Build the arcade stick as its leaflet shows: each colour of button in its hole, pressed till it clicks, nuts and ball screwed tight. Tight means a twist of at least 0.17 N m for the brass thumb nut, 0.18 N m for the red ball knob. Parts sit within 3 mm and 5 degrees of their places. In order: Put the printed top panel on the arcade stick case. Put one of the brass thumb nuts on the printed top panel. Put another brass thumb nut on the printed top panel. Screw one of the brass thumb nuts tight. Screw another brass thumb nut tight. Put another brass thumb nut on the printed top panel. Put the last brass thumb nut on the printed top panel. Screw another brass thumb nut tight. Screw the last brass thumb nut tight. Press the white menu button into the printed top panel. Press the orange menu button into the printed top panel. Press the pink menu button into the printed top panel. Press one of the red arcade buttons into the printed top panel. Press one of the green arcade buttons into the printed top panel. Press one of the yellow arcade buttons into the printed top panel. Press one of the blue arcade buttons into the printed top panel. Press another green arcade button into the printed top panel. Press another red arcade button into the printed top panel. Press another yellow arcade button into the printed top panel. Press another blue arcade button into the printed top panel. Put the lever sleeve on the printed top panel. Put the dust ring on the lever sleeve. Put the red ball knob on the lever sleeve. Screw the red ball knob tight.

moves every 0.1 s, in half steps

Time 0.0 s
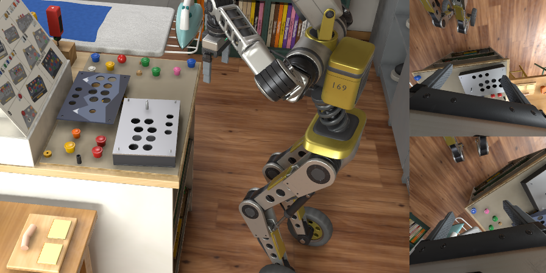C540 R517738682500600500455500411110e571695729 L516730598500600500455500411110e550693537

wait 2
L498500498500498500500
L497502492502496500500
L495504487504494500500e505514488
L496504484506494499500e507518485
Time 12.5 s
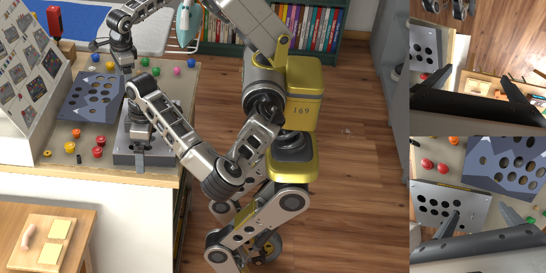C540 R443761624500600499469501595090e495694673 L469747524500600500493500400110e518723480

R474530524502600500500e492516501
R476530524500600500500e485526509
R474528522500598500500e485530513
R474528522500598500500e485528507
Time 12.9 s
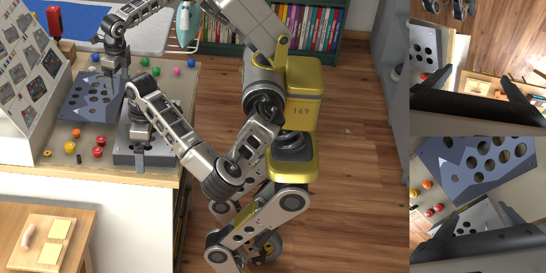C540 R438767629500600500534500594090e492699674 L469747523500600500493500400110e518723480

R474530522500600500500e487528507
R474530524500600500500e487530507
R476528524500598500500e488524503
R478528520500592500500e488524501
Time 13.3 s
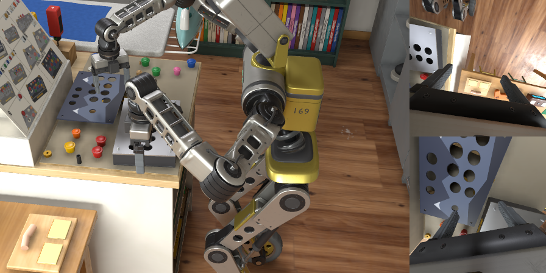C540 R432774634500600499593500537090e490705675 L469747524500600500493500400110e518724480

R480528516502580500500e488528503
R485530513500556500500
R491526507500532500500
R498516504500516500500
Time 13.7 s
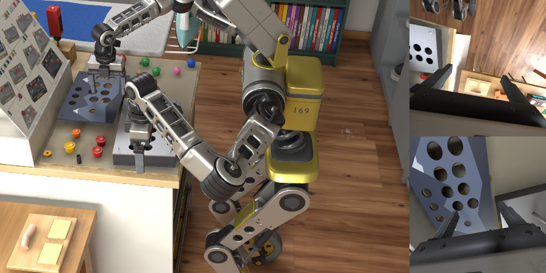C540 R428780637500600500600500493090e488710675 L469747524500600500493500400110e518723480

hold
R500500500
hold
L498500500
hold
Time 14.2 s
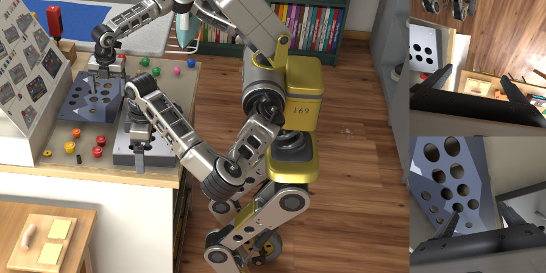C540 R428781637500600500600500490090e488710675 L468747523500600500493500400110e518723480

hold
hold
R500512502
R500524502
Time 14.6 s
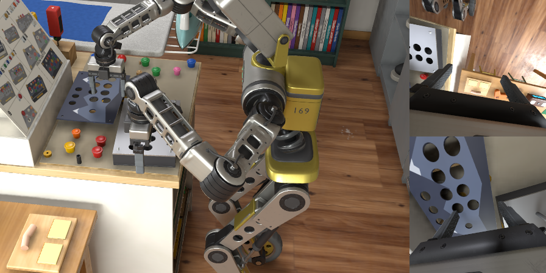C540 R428782637500600500600500491090e487710675 L468747523500600500493500400110e517723480

R500532502500498500500
R502530502
R502532502
R502540502502500500479
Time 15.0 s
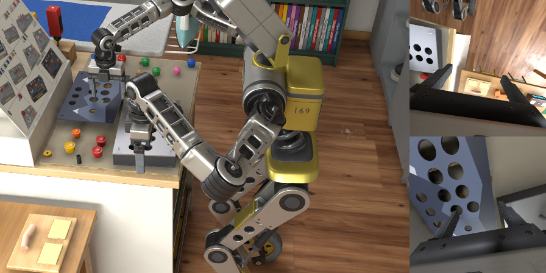C540 R428785637501600499600499491089e487712675 L469747523500600500493500400110e517723480

R502542502
hold
hold
hold
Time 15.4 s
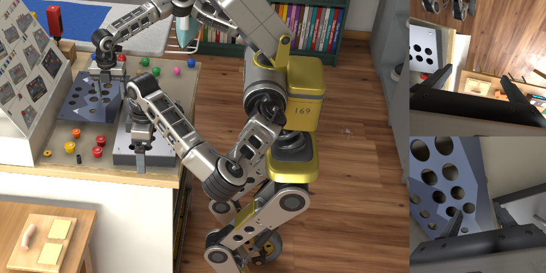C540 R430785637505600499600495492070e486713675 L469747523500600500493500400110e518723480

hold
hold
L494502501
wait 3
R484526504 L493502489
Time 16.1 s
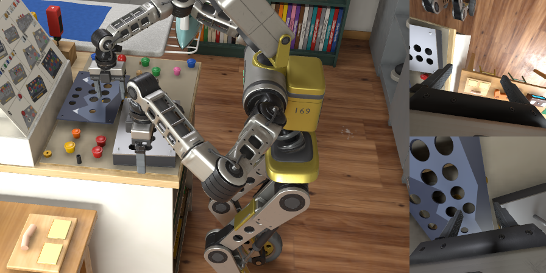C540 R430785637505600499600494492070e486713675 L469747523499600500493500400110e518723480

R484514504 L494502475
R482500504 L495502465
R483484506 L498500462
R491474509 L499500468e519496494
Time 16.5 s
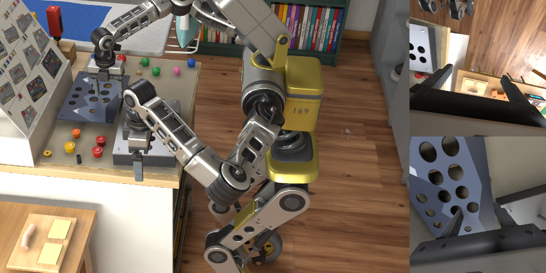C540 R428783638502600500600498491068e487712675 L468748516500600500493500400110e521725479

R497470516499500506536 L502500478e516490496
R497486534500500502500 L501500488e508498497
R496500548
R496508542
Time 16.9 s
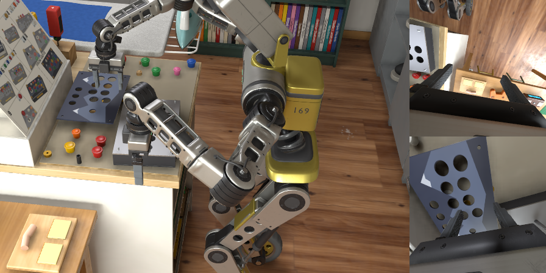C540 R428780645500600500600500491068e489710680 L469748513500600500493500400110e523724478

R499508528
R499504514
hold
hold
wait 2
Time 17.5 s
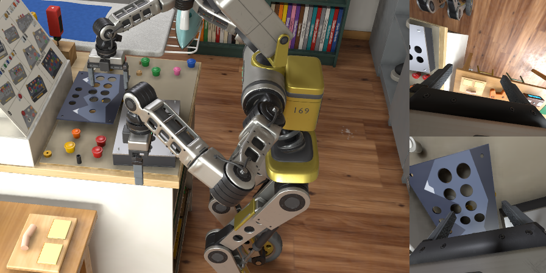C540 R427781649500600500600500491104e489710682 L469747514500600500493500400110e523724478

hold
hold
R500514500
R500526500
R502532500
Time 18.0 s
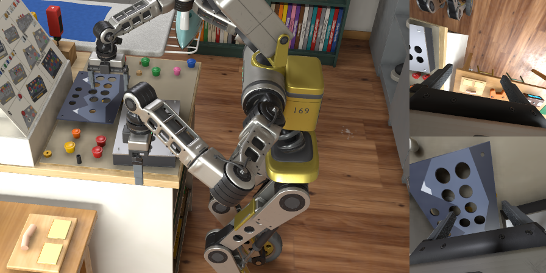C540 R427784649500600500600500491104e489711682 L469747514500600500493500400110e523724478

R502530498
R500526500
R500520500
R500512500
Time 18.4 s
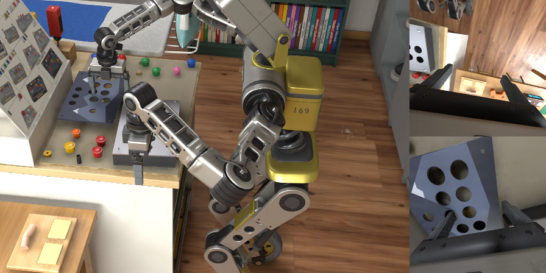C540 R428790648500600500600500491104e488714682 L469748514500600500493500400110e523724478

hold
hold
R500500500500500500478
hold
hold
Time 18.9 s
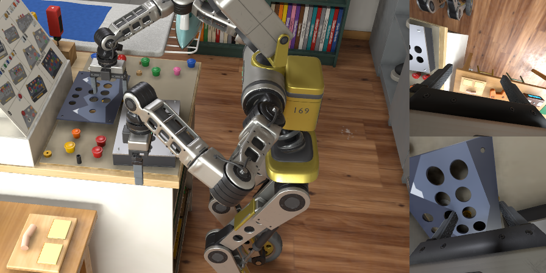C540 R428790648500600500600500491093e488714682 L469748514500600500493500400110e523724478

hold
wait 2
R502478496
R505456486500494500500
R520442454500474502500
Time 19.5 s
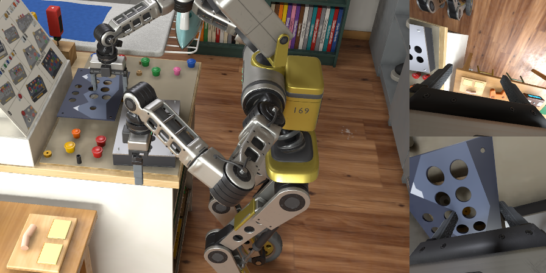C540 R428786647501600500600499493093e489712681 L469748514500600500493500400110e523724478

R537442421500454502500
R547448402500442500500
R548458398500438500500
R541468409500436500500
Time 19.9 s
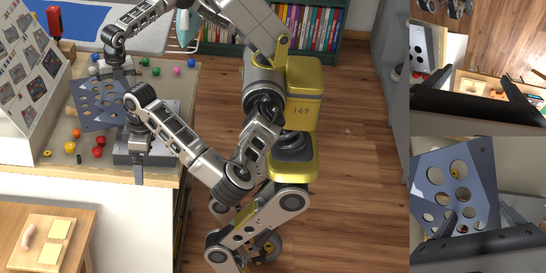C540 R439774625500600501592500539093e489705675 L469748513500600500493500400110e523724478

R533474425498436500500
R525482446498436500500
R518490461500436500500
R513496473500438500500
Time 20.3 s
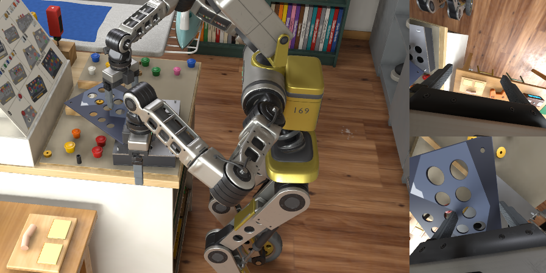C540 R444771614500600501562499579093e488705669 L469748514500600500493500400110e523724478

R510498479498438500500
R508500483498438500500
R508500483498438502500
R508498481498436502500
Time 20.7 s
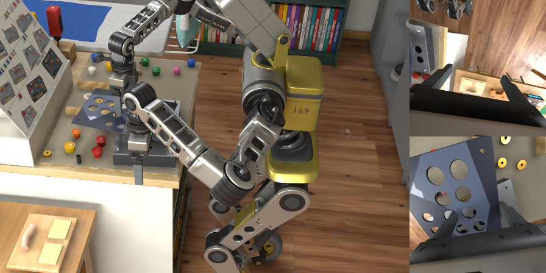C540 R445771610499600500518500598093e487707668 L469748514500600500493500400110e523724478

R510498481500436500500
R510500481500438500500
R510500481498438500500
R510498483498436500500
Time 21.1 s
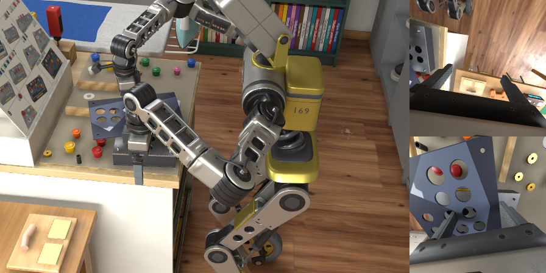C540 R447771606499600500476500597093e486709667 L469748514500600500493500400110e523724478

R508498483500436500500
R508500481500436498500
R508500481500436498500
R510500481500438500500
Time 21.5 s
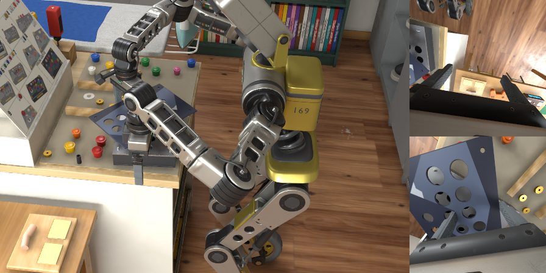C540 R449771602500600500428500569093e485711664 L469748514500600500493500400110e523724478

R510498483500438500500
R510498483500436500500
R508500483500436500500
R508500483500442498500
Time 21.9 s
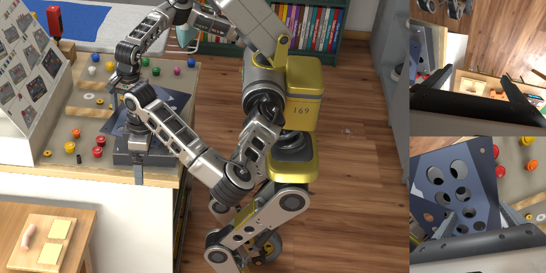C540 R451771598499600500406499533093e484713662 L469748514500600500493500400110e523724478

R507498485500450498500
R505502488500462500500e501500492
R505506492500474500500e501498494
hold
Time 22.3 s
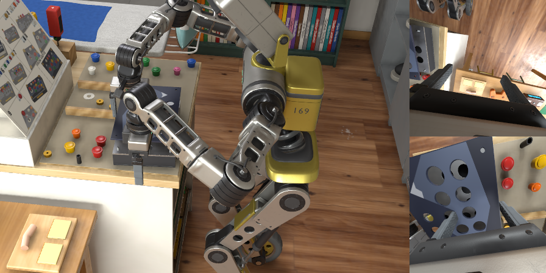C540 R452772596500600500400500502093e484714660 L469747514500600500493500400110e523724478

hold
R500500500500500498500
L500500500
hold
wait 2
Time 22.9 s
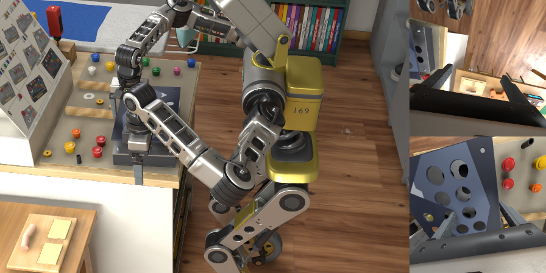C540 R452772595500600500400500502093e484714660 L469748514500600500493500400110e523724478

R500510500
R500522500
R500530502
R502532502
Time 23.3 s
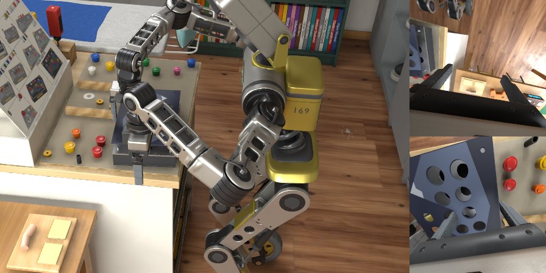C540 R452776596500600500400500502093e483716660 L469748514500600500493500400110e523724478

R500528500
R500522500
hold
R502502500
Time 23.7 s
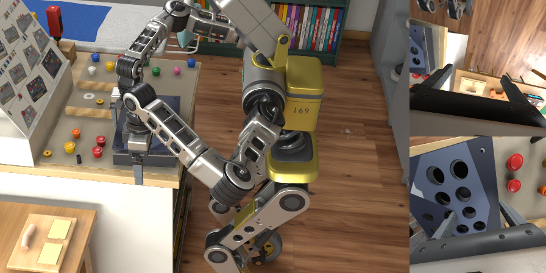C540 R452781596500600500400500502093e483719660 L469748514500600500493500400110e523724478

hold
hold
R500498500
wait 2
R500506500
R498514500502498500500
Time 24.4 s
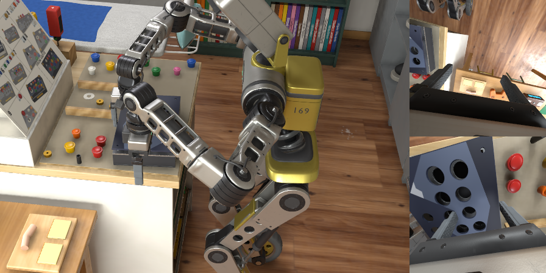C540 R452782596500600500400500502093e483719660 L469748514500600500493500400110e523724478

R498518500
R500516500500500500500
R500508500
hold
